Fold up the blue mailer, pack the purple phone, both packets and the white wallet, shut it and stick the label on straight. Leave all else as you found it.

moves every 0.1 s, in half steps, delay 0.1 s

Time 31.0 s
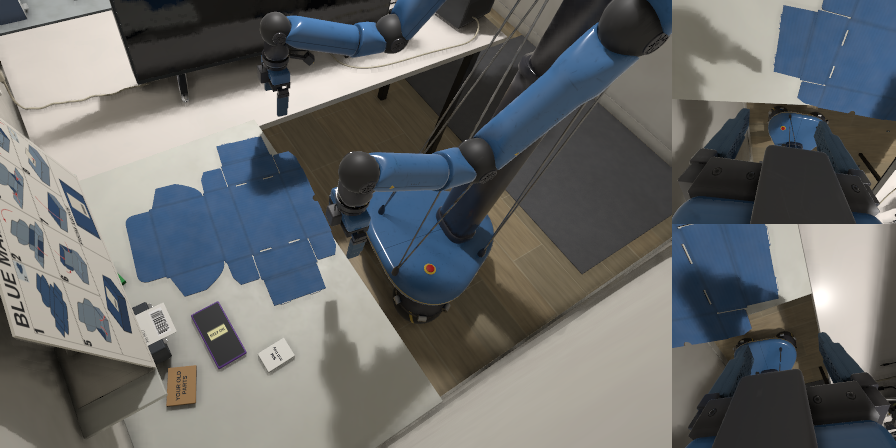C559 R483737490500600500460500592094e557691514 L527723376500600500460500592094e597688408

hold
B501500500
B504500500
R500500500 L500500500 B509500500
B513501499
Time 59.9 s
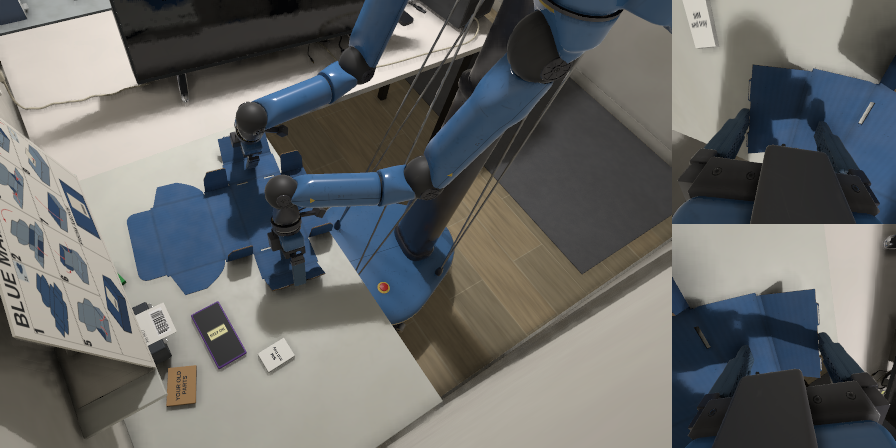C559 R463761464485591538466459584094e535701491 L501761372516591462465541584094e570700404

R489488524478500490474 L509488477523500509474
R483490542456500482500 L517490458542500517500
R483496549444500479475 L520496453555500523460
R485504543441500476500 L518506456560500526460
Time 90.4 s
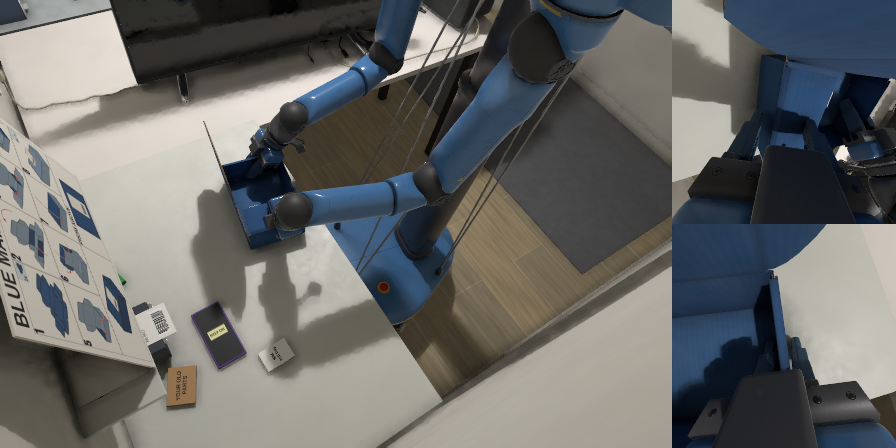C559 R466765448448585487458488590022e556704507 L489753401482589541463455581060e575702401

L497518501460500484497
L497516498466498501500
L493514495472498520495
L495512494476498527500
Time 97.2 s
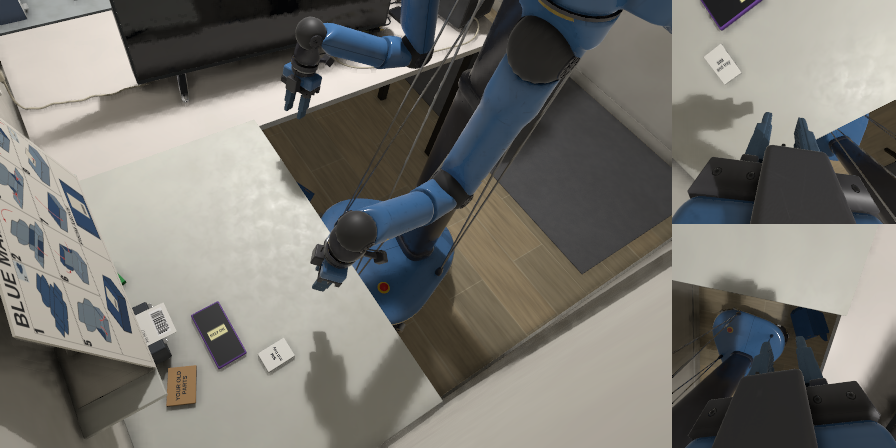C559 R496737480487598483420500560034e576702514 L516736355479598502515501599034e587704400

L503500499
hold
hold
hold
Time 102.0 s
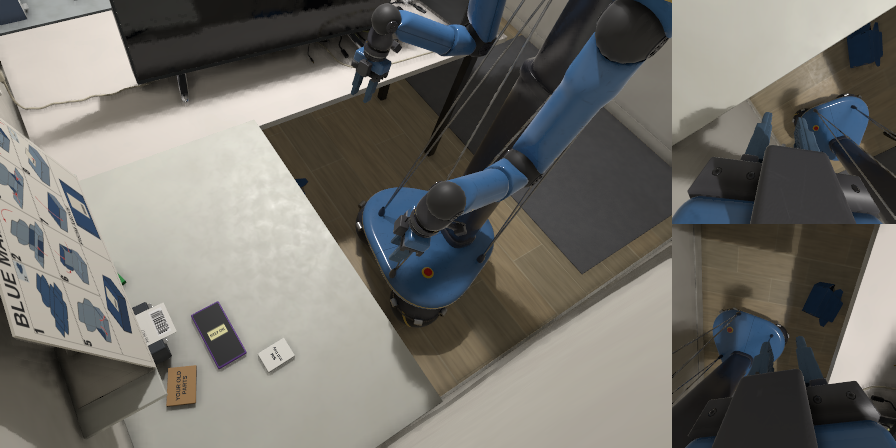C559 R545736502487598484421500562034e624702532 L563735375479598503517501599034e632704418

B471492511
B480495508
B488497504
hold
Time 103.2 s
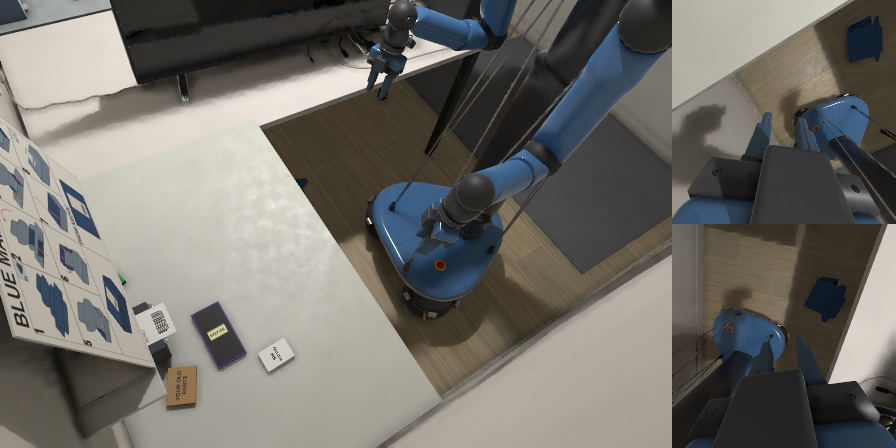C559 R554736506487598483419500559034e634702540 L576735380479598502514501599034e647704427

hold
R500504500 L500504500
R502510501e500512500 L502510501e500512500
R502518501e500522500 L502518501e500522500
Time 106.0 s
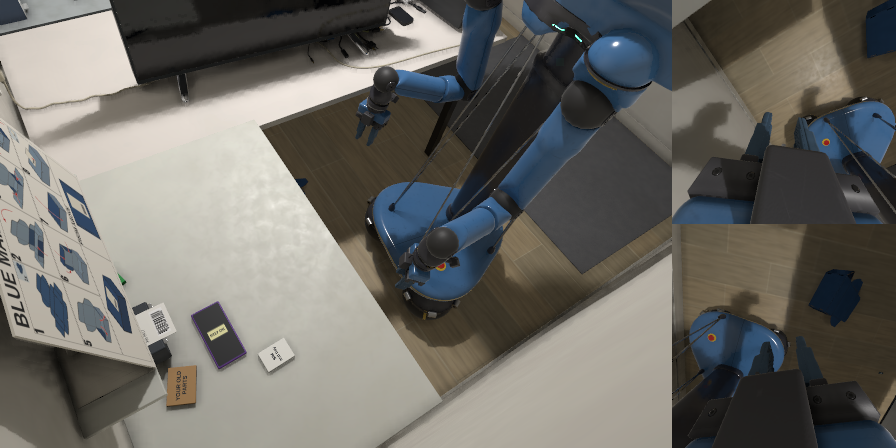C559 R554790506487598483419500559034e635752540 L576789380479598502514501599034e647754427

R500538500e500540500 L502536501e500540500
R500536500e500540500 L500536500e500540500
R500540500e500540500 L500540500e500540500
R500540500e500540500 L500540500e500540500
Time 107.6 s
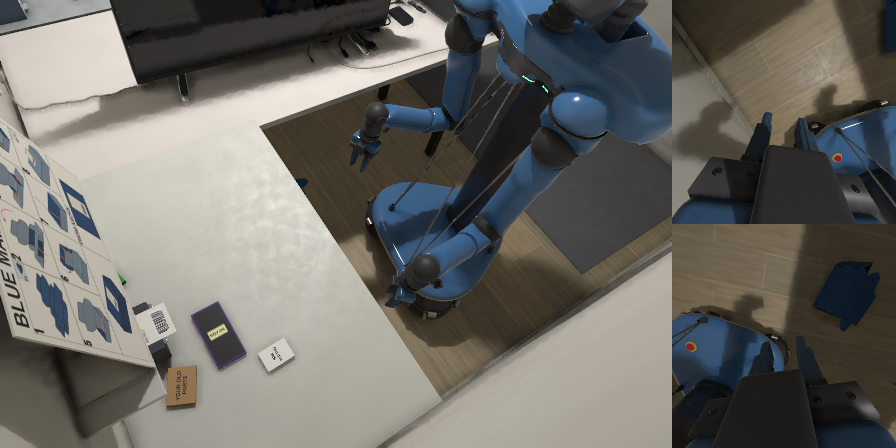C559 R554825506487598483419500559034e635788540 L576824380479598502514501599034e647790427

R500536500e500540500 L500538500e500540500
R500534500e500540500 L500534500e498540499
R502530501e498540499 L500530500e498540499
R502524501e498534499 L500522500e498532499
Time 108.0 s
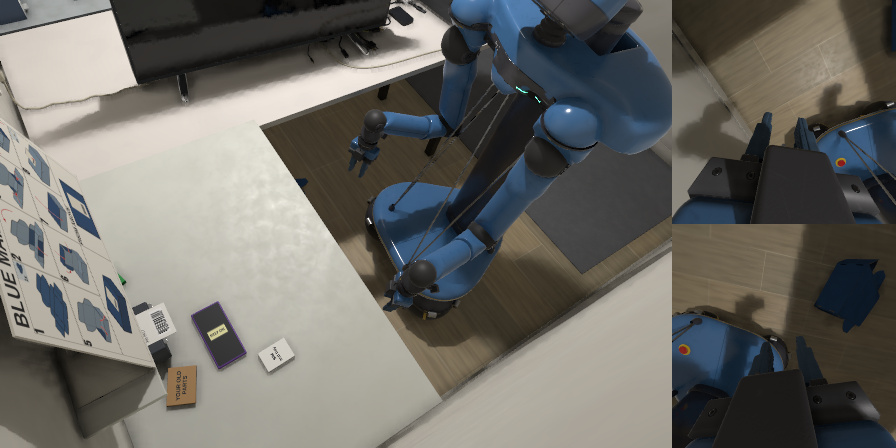C559 R554833506487598483419500559034e634797540 L576832380479598502514501599034e647799427

R500516500e498522499 L500516500e498522499
R498510499e498510499 L500510500e500510500
hold
hold
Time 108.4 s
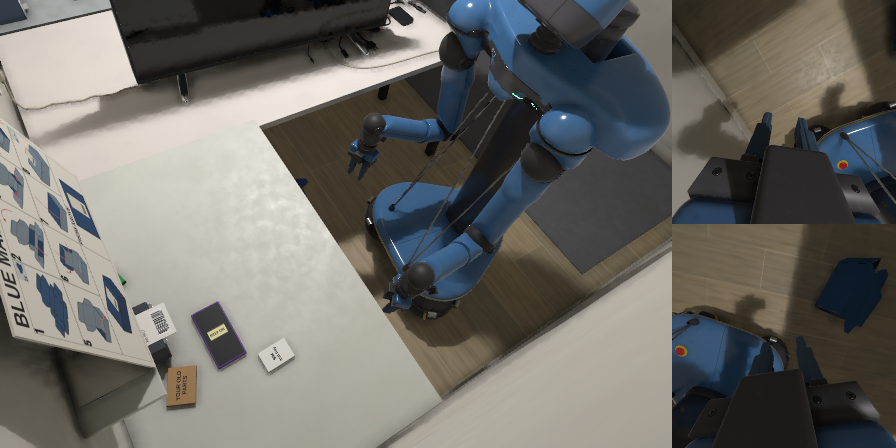C559 R554836506487598483419500559034e634802540 L576835380479598502514501599034e647804427

hold
R502504501 L500502500
R502508501e502508501 L500508500e500508500
R500516500e500518500 L500516500e500518500
R500524500e498526499 L500524500e500526500
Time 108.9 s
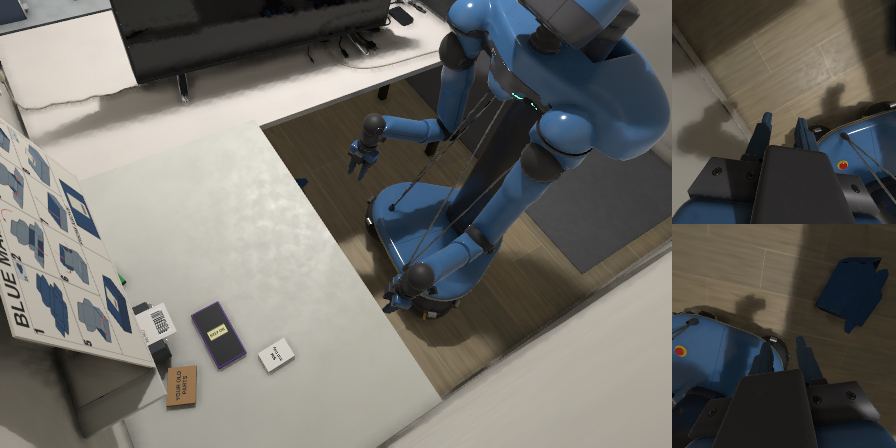C559 R554837506487598483419500559034e634802540 L576836380479598502514501599034e647804427

R500532500e500532500 L500532500e500532500
R500538500e500538500 L500538500e500538500
R500544500e502540501 L500544500e502540501
R500550500e503540502 L500550500e503540502
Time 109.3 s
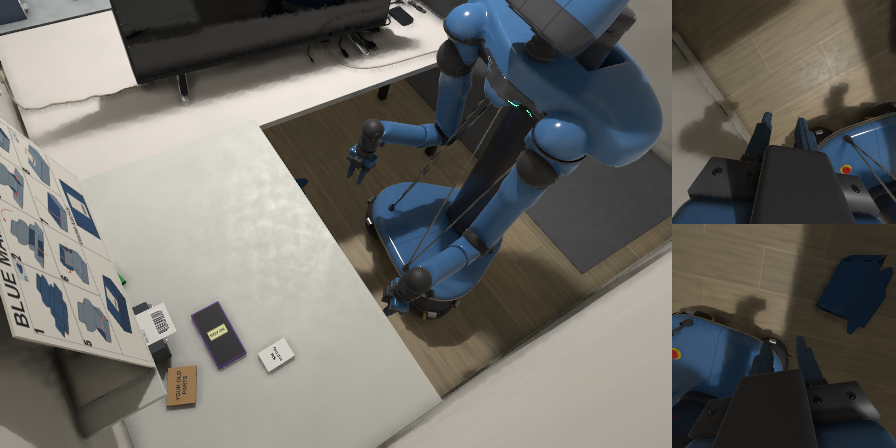C559 R554843506487598483419500559034e634809540 L576842380479598502514501599034e647811427

R500550500e502540501 L500550500e503540502
R500542500e500540500 L500542500e502540501
R500538500e500540500 L500538500e500540500
R500538500e500540500 L500538500e500540500
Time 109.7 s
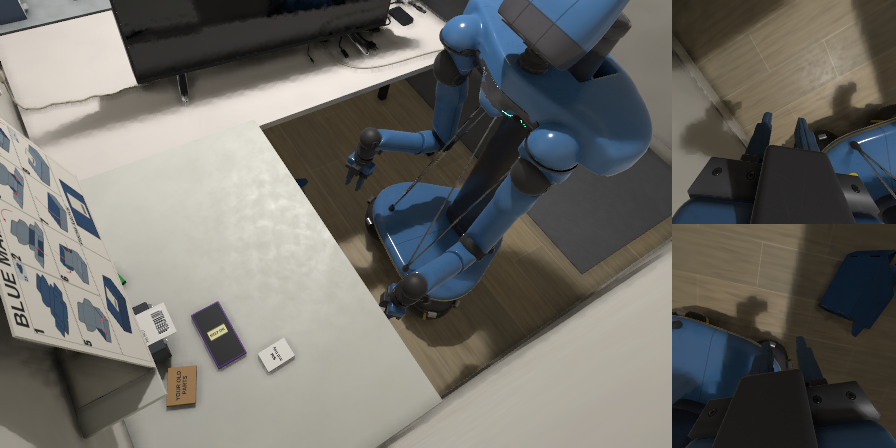C559 R554855506487598483419500559034e635818540 L576854380479598502514501599034e647820427

R500540500e500540500 L500540500e500540500
R500538500e500540500 L500538500e500540500
R500540500e500540500 L502540501e500540500
R500538500e500540500 L501538498e500540500
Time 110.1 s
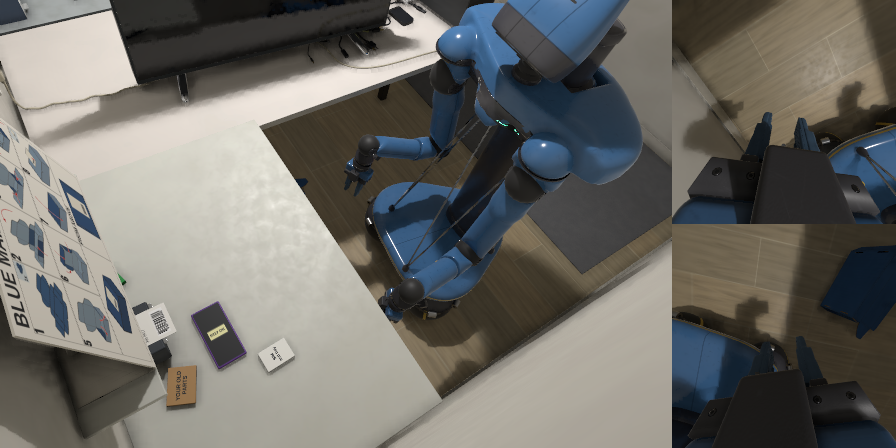C559 R554864506487598483419500559034e635827540 L576863380479598502514501599034e647829427

R500538500e500540500 L501538498e500540500
R500536500e500540500 L500538500e500540500
R500540500e500540500 L499540502e500540500
R500540500e500540500 L500540500e500540500
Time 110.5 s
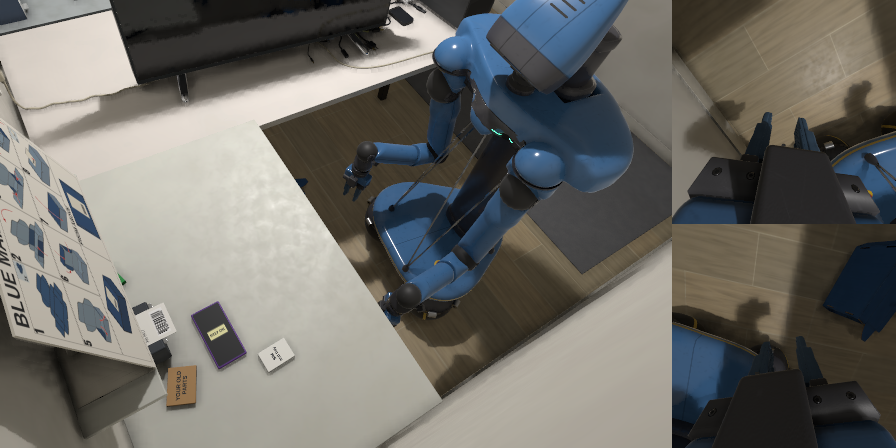C559 R554872506487598483419500559034e635836540 L576871380479598502514501599034e647838427

R500538500e500540500 L500538500e500540500
R500540500e500540500 L500540500e500540500
R500540500e500540500 L500540500e500540500
R502538501e500540500 L500538500e500540500
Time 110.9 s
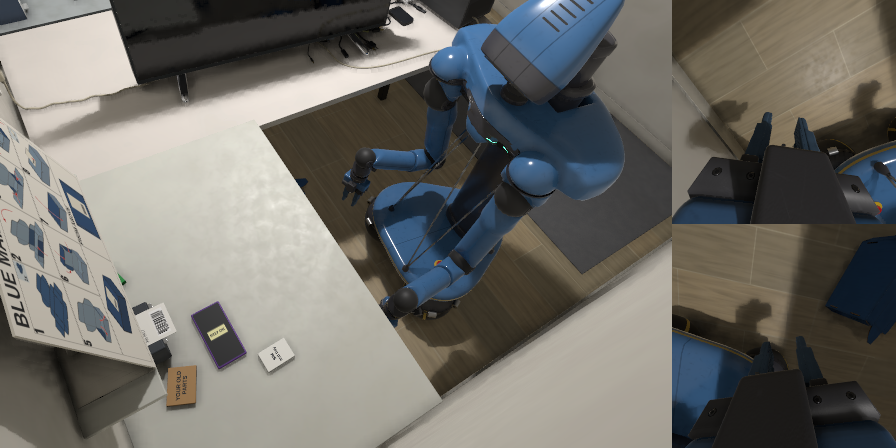C559 R554881506487598483419500559034e635845540 L576880380479598502514501599034e647847427

R500538500e500540500 L500538500e500540500
R500542500e500540500 L500540500e500540500
R500540500e500540500 L500538500e500540500
R500540500e500540500 L500542500e500540500
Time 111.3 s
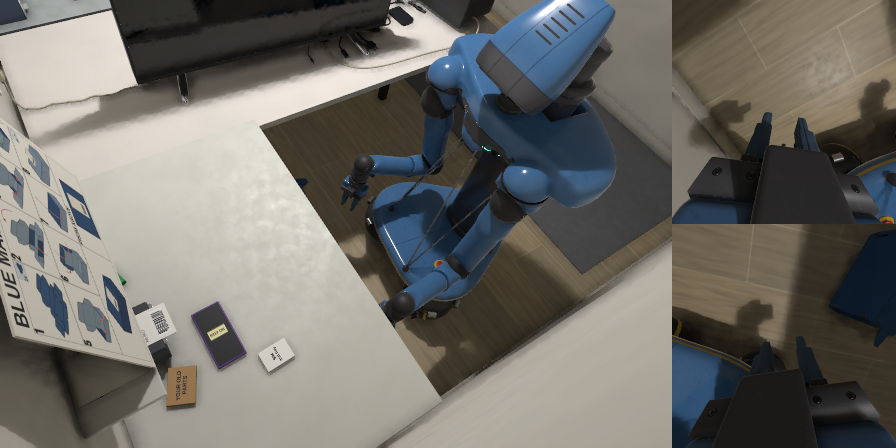C559 R554890506487598483419500559034e635854540 L576889380479598502514501599034e647856427

R500540500e500540500 L500540500e500540500
R500538500e500540500 L502538501e500540500
R500538500e500540500 L500538500e500540500
R500540500e500540500 L500540500e500540500
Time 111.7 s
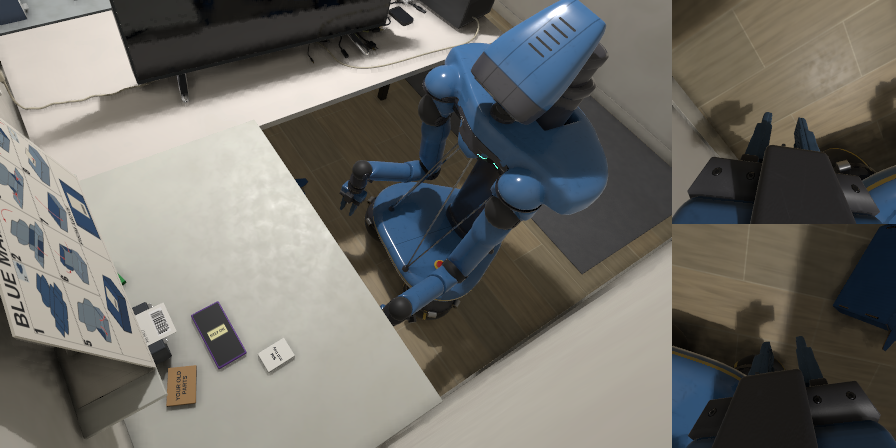C559 R554899506487598483419500559034e635863540 L576898380479598502514501599034e647865427

R500540500e500540500 L500540500e500540500
R500538500e500540500 L500538500e500540500
R500536500e500540500 L500536500e500540500
R500532500e498540499 L500532500e498540499
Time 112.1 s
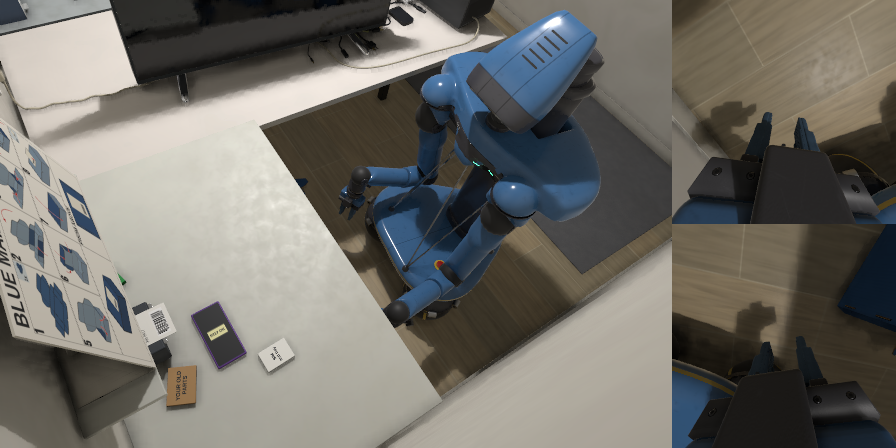C559 R554908506487598483419500559034e635871540 L576907380479598502514501599034e647874427

R500524500e496538499 L500526500e497536498
R500516500e498526499 L500516500e498524499
R500510500e500510500 L500508500e500510500
hold
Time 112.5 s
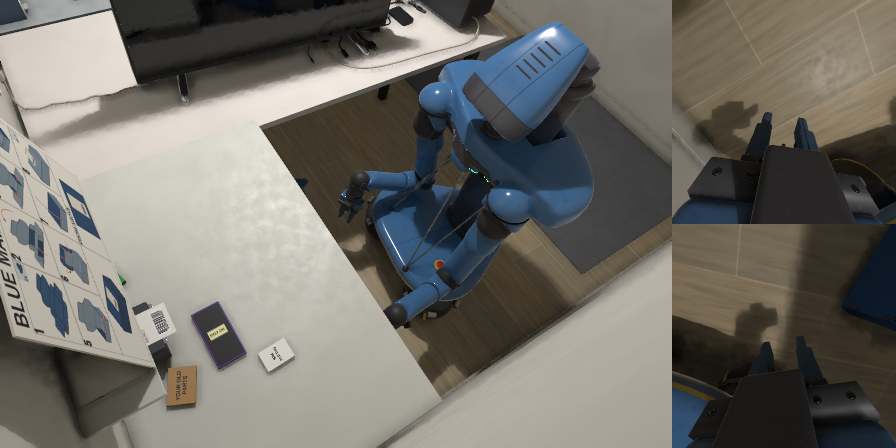C559 R554913506487598483419500559034e634879540 L576913380479598502514501599034e647881427

hold
hold
B500501500
B499509500
B497524501
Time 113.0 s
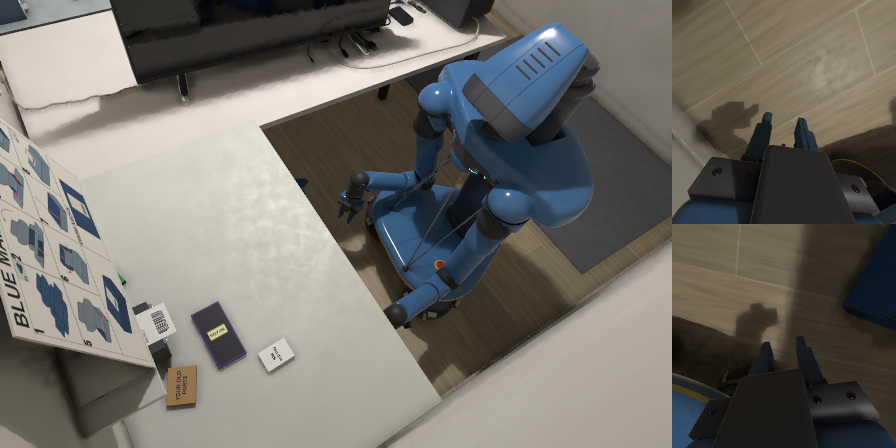C559 R554914506487598483419500559034e634879540 L576913380479598502514501599034e647881427

B496537501
B495541501
B496535501
R500500500 B497521501
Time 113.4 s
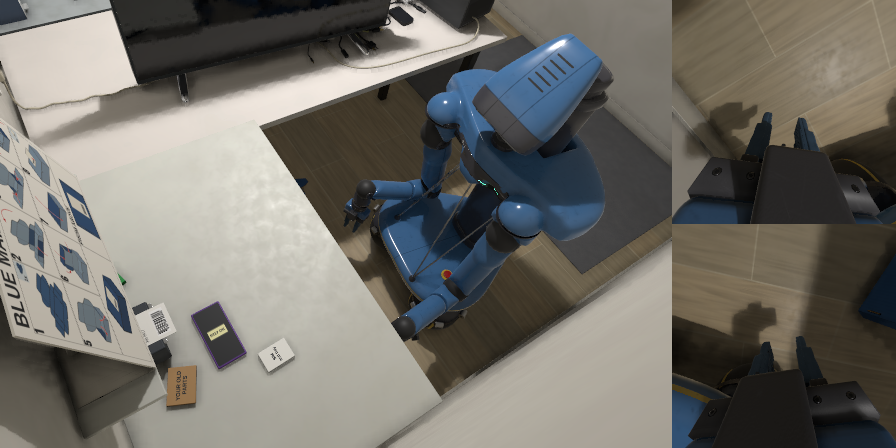C559 R561914493487598483419500559034e641879528 L583913368479598502514501599034e654881415

hold
hold
hold
hold
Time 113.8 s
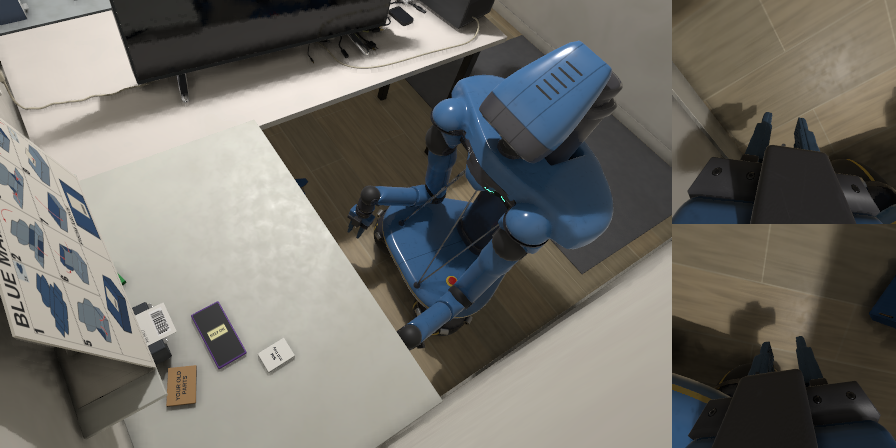C559 R564914489487598483419500559034e644879523 L586913363479598502513501599034e657881410

hold
hold
R472492505490526500511
R444486510480552498522
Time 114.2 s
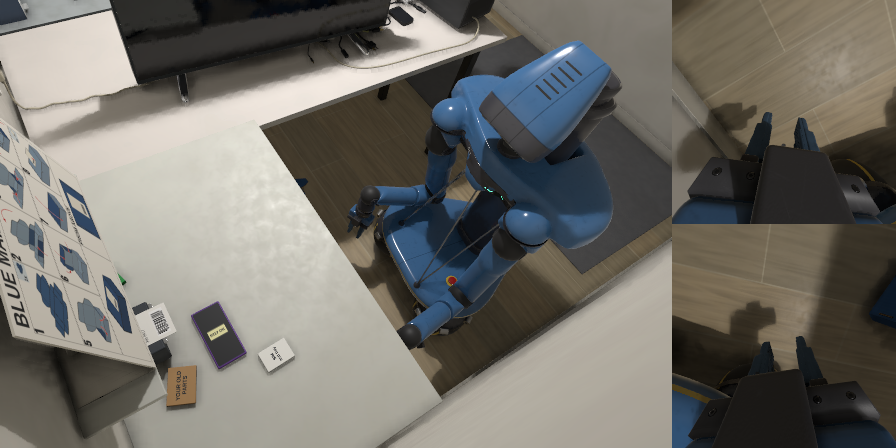C559 R564914489487598483419500559034e644879523 L586913363479598502513501599034e657881410

R429484519473566496500
R422482529469574496526
R417482540466580493500
R417484547462582491505
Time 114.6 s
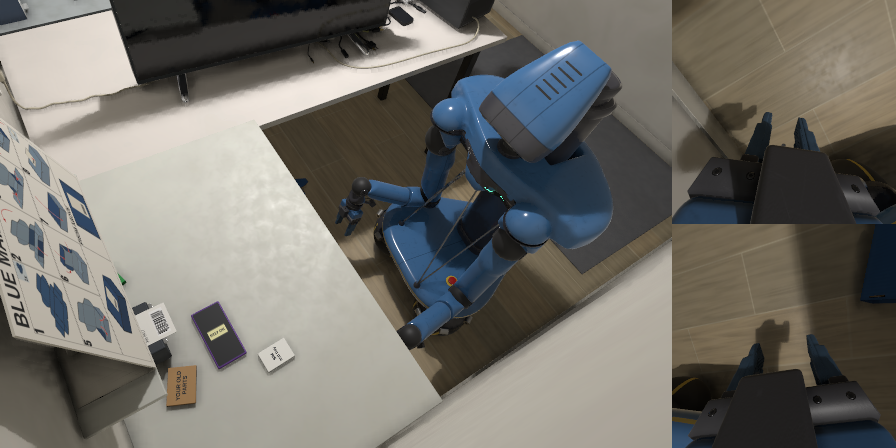C559 R549911493479594472455516588067e637881518 L586913363479598502513501599034e657881410

R432488546465570491500
R451492539472556491505
R461496536475550490500
R461496536475546490506
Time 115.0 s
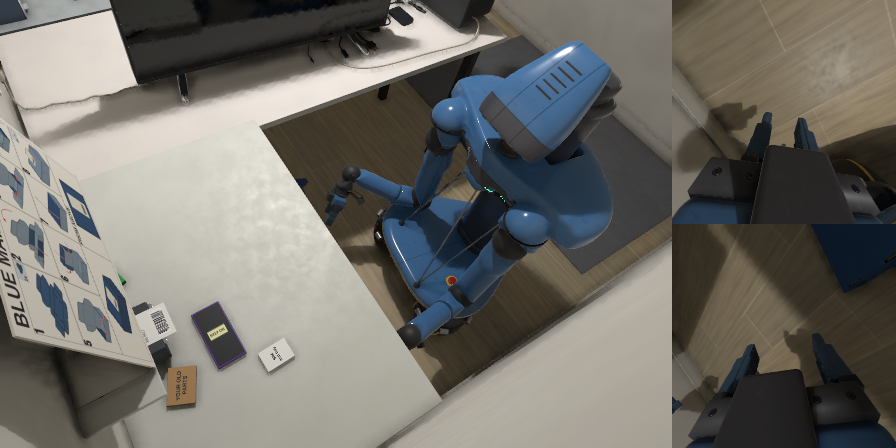C559 R534908502468587463507541591077e628882516 L586913363479598502513501599034e657881410

R464498538474546489500
R467500541472548488505
R468502543472548488500
R468502543470546487503
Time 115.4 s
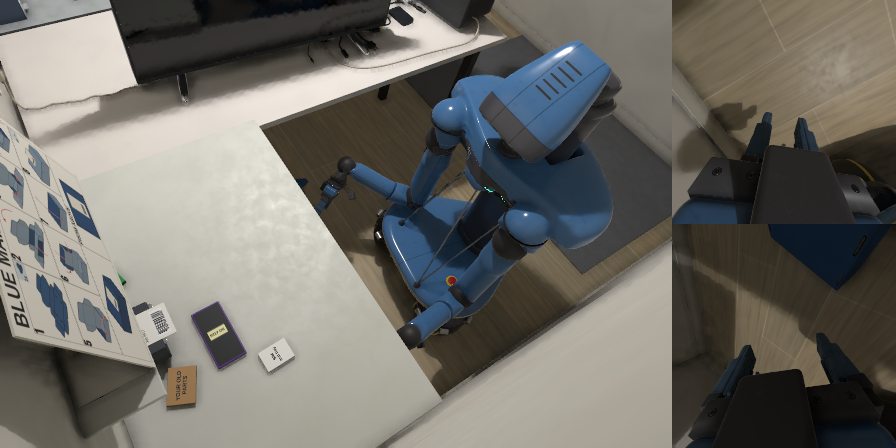C559 R527908510462583458538555575088e623882516 L586913363479598502513501599034e657881410

R473504542469546486500
R477508545468546483503
R479510544468544483500
R479510544465544483500
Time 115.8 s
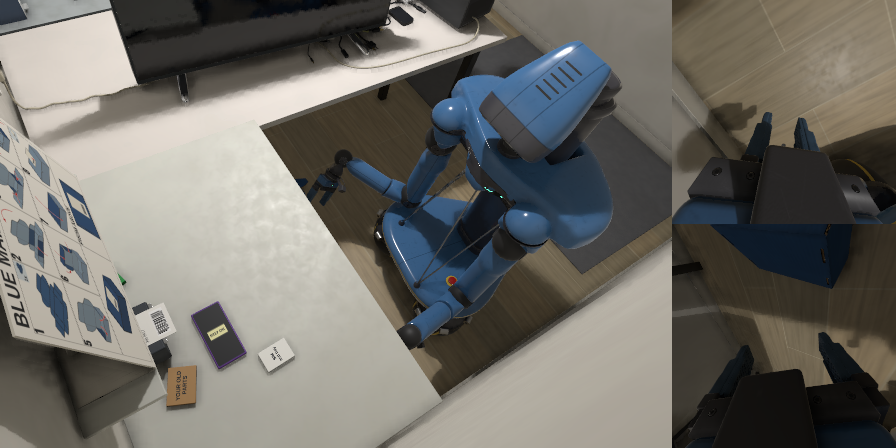C559 R520909521455576454569563536094e619882518 L586913363479598502513501599034e657881410

R483512542464544482500
R486514541464542482500
R489516541464542482500
R490518539463542479500
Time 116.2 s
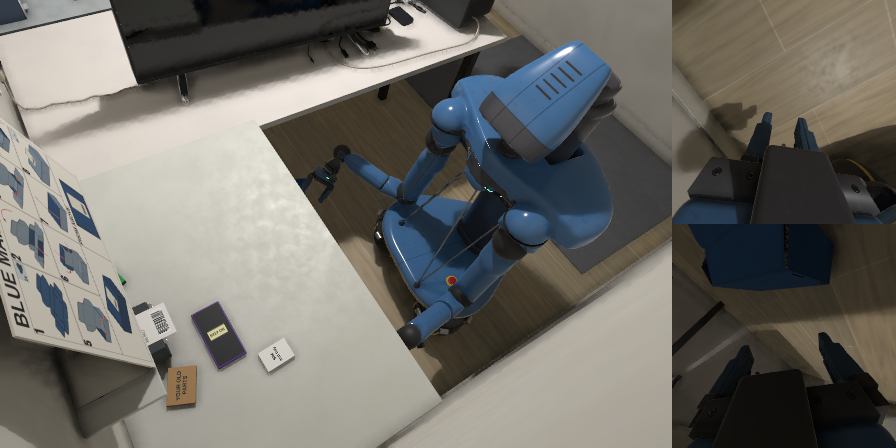C559 R516911530449569449582557494094e615881521 L586913363479598502513501599034e657881410

R492520536461538478500
R496522534460536480500
R499522533460538480500
R498522530461538478500
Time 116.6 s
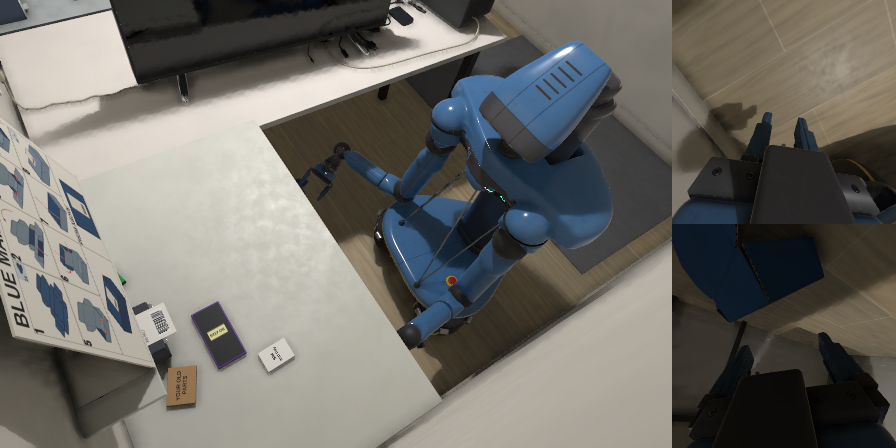C559 R515915538444563446583538459094e613881524 L586913363479598502513501599034e657881410

R501524527463534479500
R503526524463532479500
R507528522461532478500
R507528522459532479500
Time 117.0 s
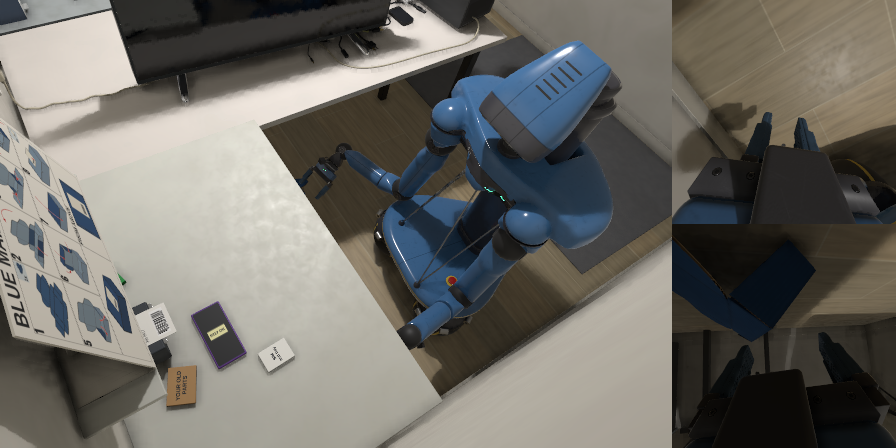C559 R515921545438555444569505428094e612881526 L586913363479598502513501599034e657881410

R509538523448538474500
R514548522439544468500
R518548517442542468500
R516540511450534473500
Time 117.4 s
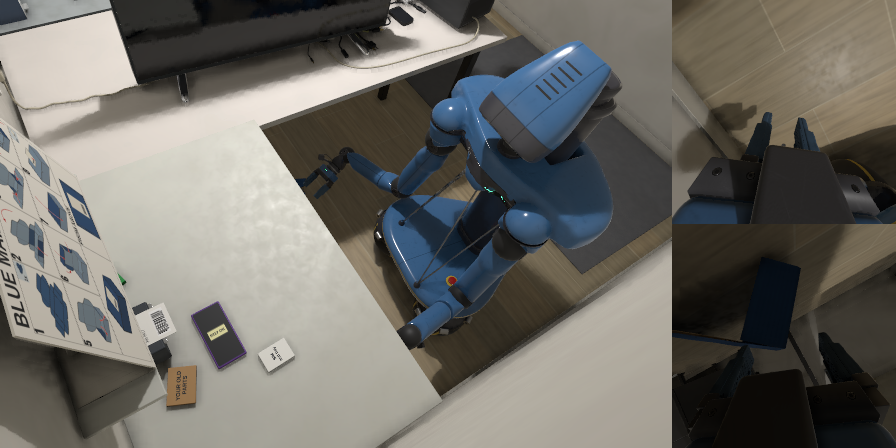C559 R517930550432546443542461418094e611880528 L586913363479598502513501599034e657881410

R511524505470520484500
R504508501487508494500
hold
hold
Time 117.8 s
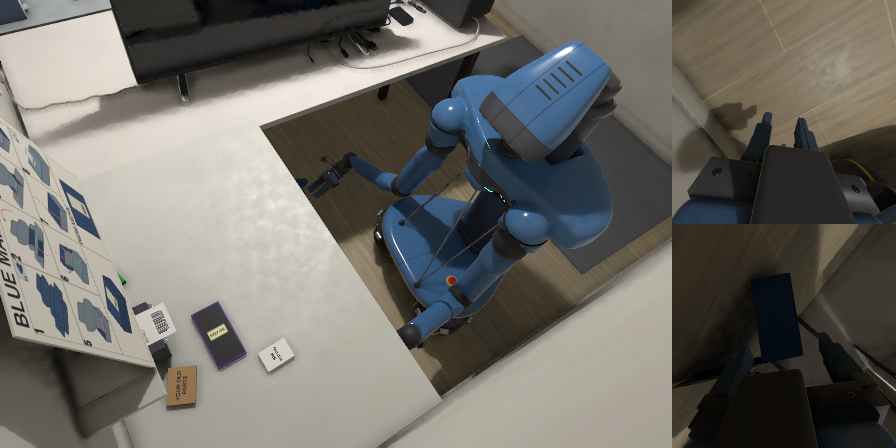C559 R519936551428541444522437426094e611880530 L586913363479598502513501599034e657881410

hold
R500500500
R502500501
hold
R502498501
hold
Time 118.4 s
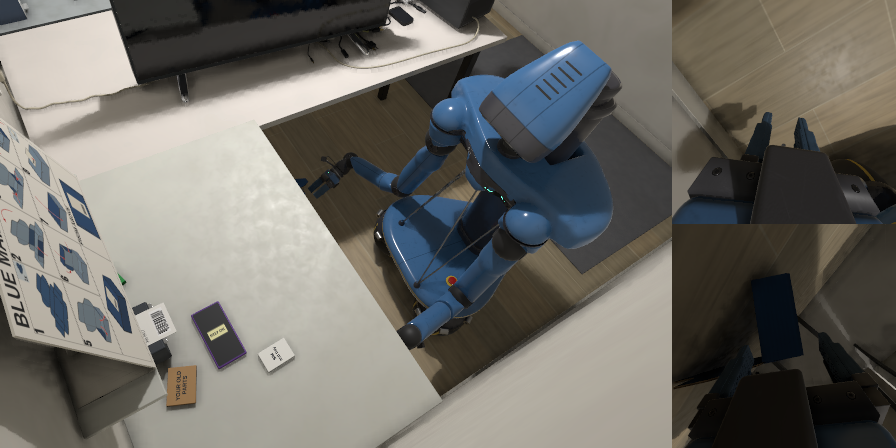C559 R520936551428541444522437426094e611880530 L586913363479598502513501599034e657881410

hold
hold
R482518490
R468534480
R465532476499498497500
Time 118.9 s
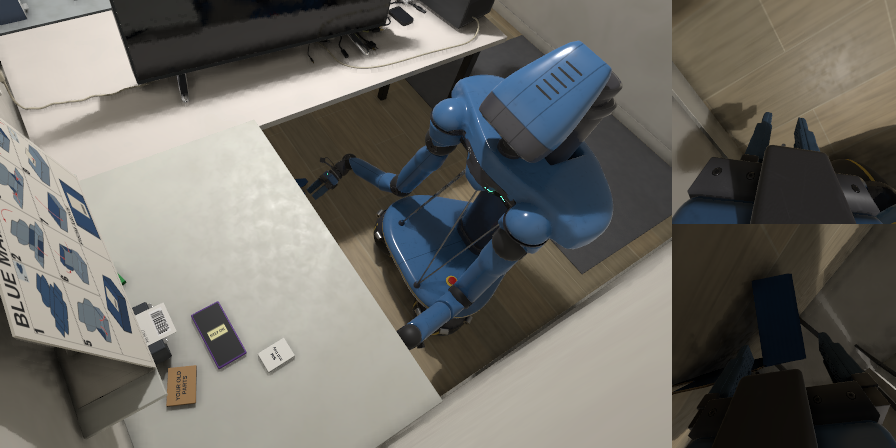C559 R517938550428541444522437426094e610880530 L586913363479598502513501599034e657881410

R470524477
R471520478
R473518479
R472514481
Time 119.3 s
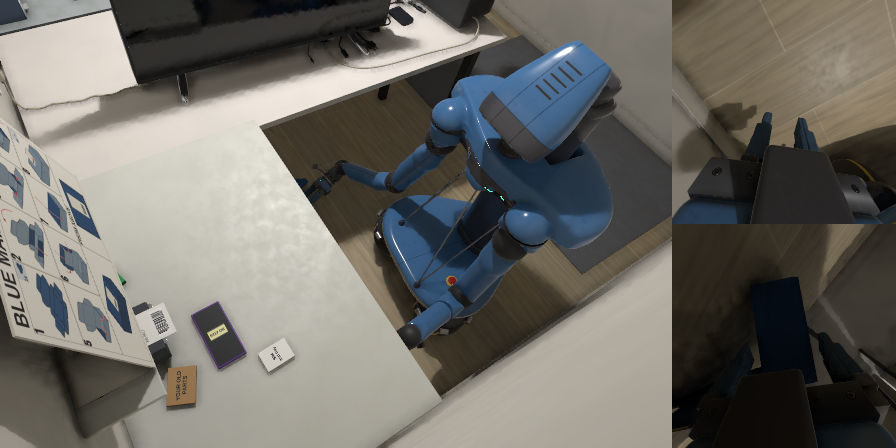C559 R510944545429542443522436426094e604878533 L586913363479598502513501599034e657881410

R475514480
R485508487
hold
hold
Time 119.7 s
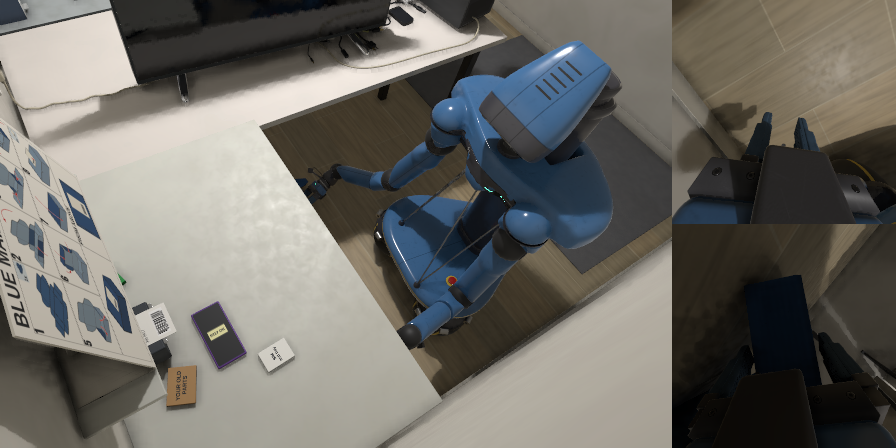C559 R506946541429542443522436426094e600877534 L586913363479598502513501599034e657881410

R502500501500500500469
hold
hold
hold
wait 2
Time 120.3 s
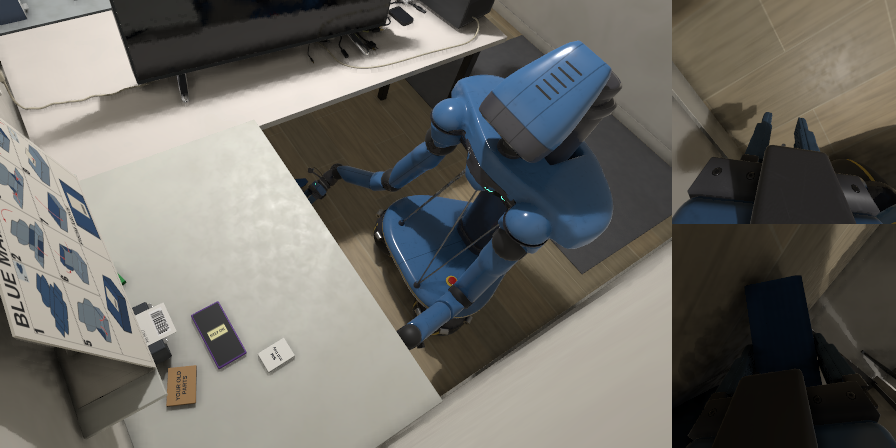C559 R506946541429542443522436426079e600877534 L586913363479598502513501599034e657881410

R500500500
hold
hold
R500484500
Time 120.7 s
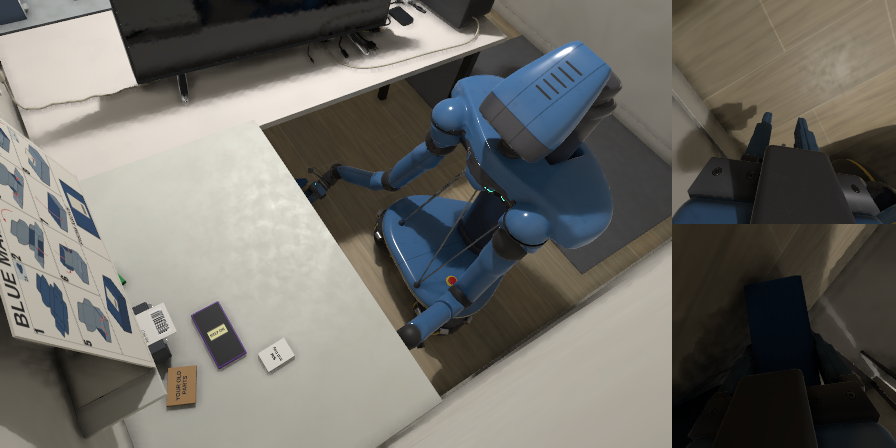C559 R506946541429541443522436426077e600877534 L586913363479598502513501599034e657881410

R500466500
R498452499
R498444499
R500436500
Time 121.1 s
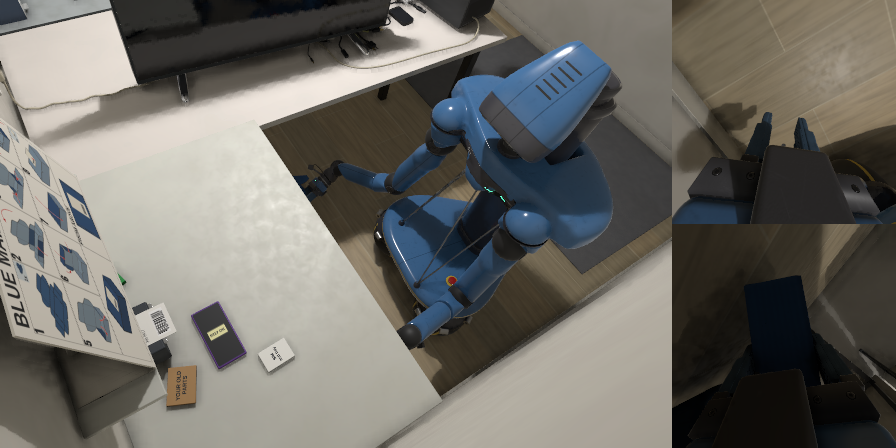C559 R506939541429542444521436426077e604879531 L586913363479598502513501599034e657881410

R500436500
R500440500
R500448500
R500462500
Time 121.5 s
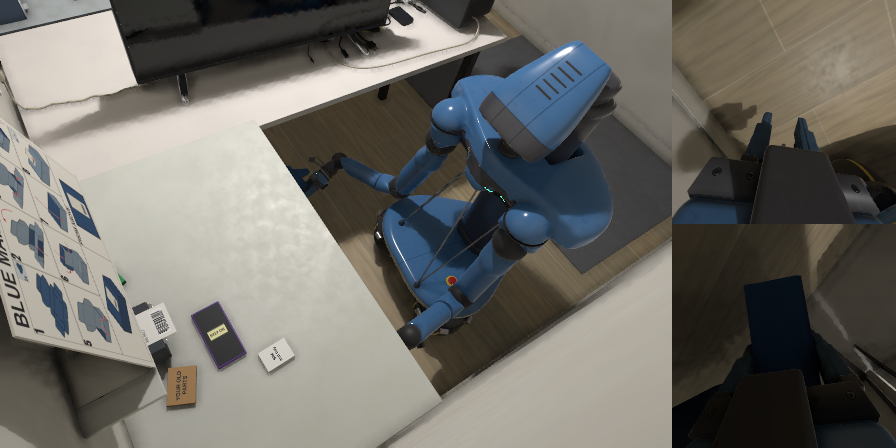C559 R506927541429542444521436426077e609880527 L586913363479598502513501599034e657881410

R500480500
R500492500
hold
hold
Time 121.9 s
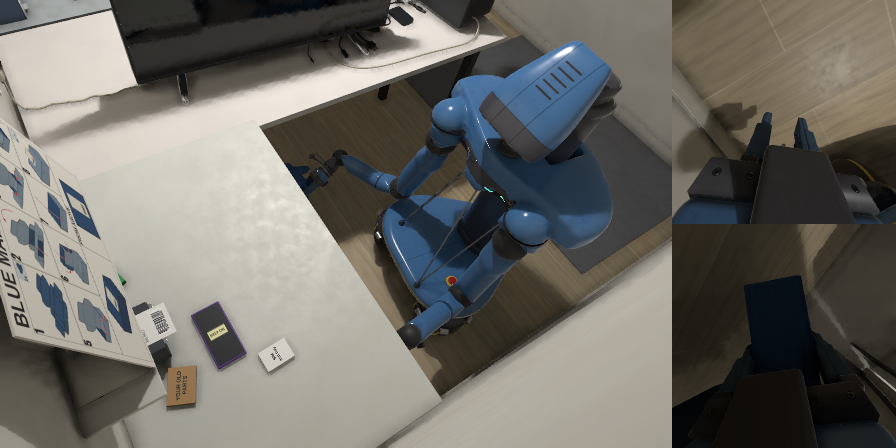C559 R506921541429542443521436426077e610880527 L586913363479598502513501599034e657881410

hold
R500494500501500503500 L500496500
R500484500e500486500 L500486500e500486500
R500472500e499470502 L500472500e500470500
R500460500e499460502 L500460500e500460500
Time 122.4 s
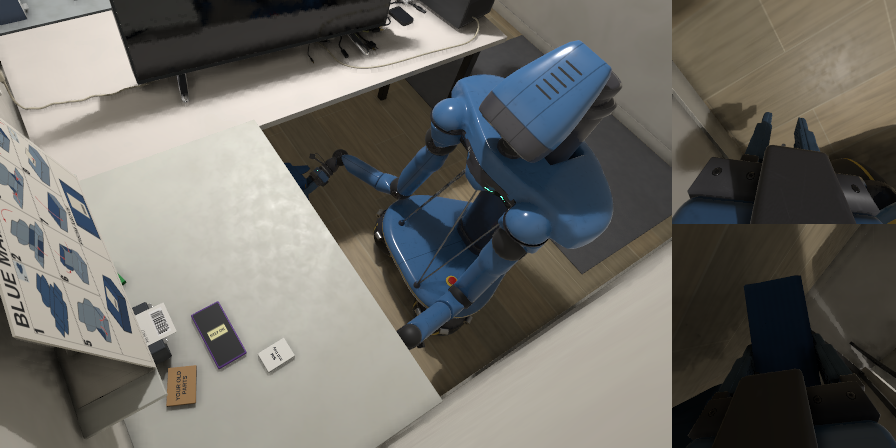C559 R506920541429541443522436426077e610879527 L586912363479598502513501599034e657880410

R500450500e500458500 L500452500e498458499
R500448500e501458498 L500448500e497458498
R500454500e500460500 L500454500e498458499
R500456500e500460500 L500456500e500460500
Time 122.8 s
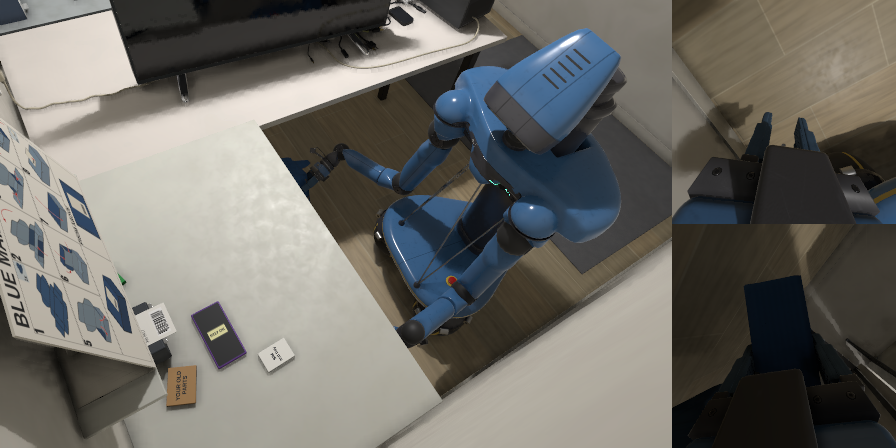C559 R506910541429541443522437426077e610870526 L586901363479598502513501599034e656871410

R500458500e500460500 L500458500e500460500
R500460500e500460500 L500460500e500460500
R500462500e500460500 L500464500e502460501
R500460500e500460500 L500462500e502460501
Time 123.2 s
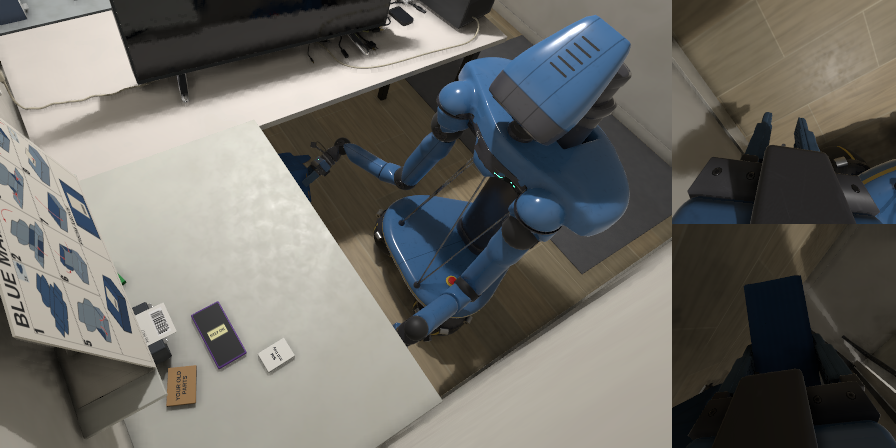C559 R506902541429541443522437426077e610861526 L586893363479598502513501599034e656862410

R500458500e500460500 L502460501e502460501
R500458500e500460500 L500460500e500460500
R500466500e499460502 L500466500e502460501
R500476500e496464502 L500478500e503466502
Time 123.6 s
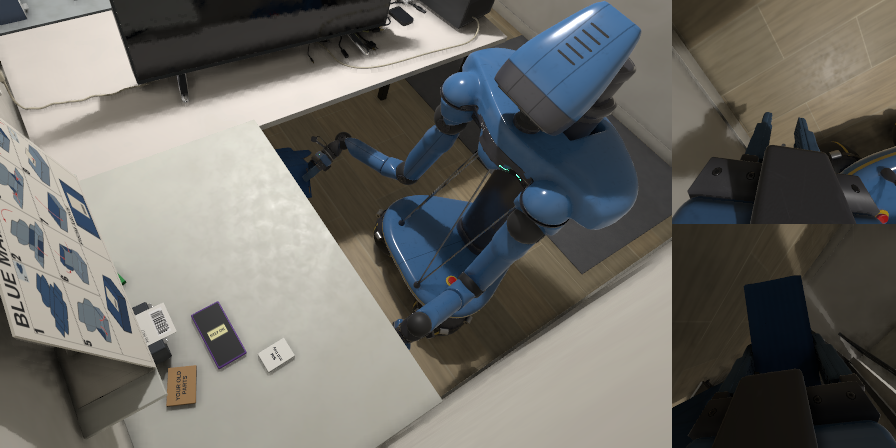C559 R506892541429541443522436426077e610852526 L586883363479598502513501599034e656853410

hold
R500498500 L500498500
hold
hold
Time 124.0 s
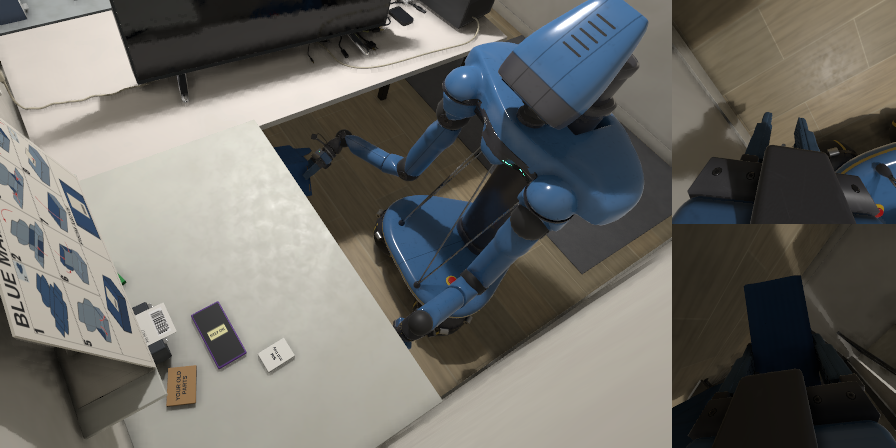C559 R506889541429541443522436426077e610848527 L586881363480598502513501599034e657849410

hold
R508518460501492503500
R518540418503482507500
R527550397504478508500
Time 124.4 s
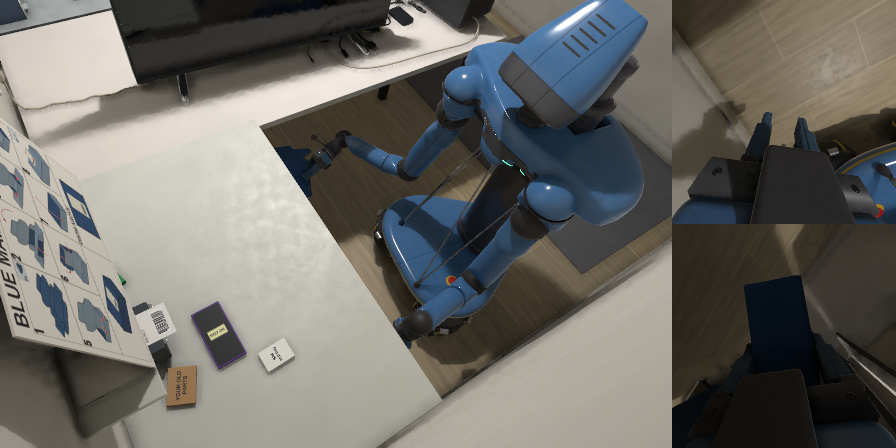C559 R507891538430541442524437426077e610848526 L586881363479598502513501599034e657849410

R536552391503476509500
R545550385504474512500
R552546383505474513500
R559540385506472516500
